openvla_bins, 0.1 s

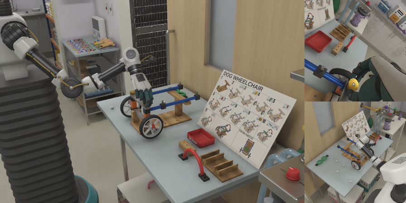R -28 6 1332, 6 90 42, 42 36 -83, 22, tips 15 28 124, 24 65 125, 6 66 124, -10 41 57, -22 41 51. Base. Camera 734, -5 -91 -42

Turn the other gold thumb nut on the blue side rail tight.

128 128 128 129 139 133 19 127 125 129 128 130 129 128 129 129 128 128 128 128 128 128 128 128 128
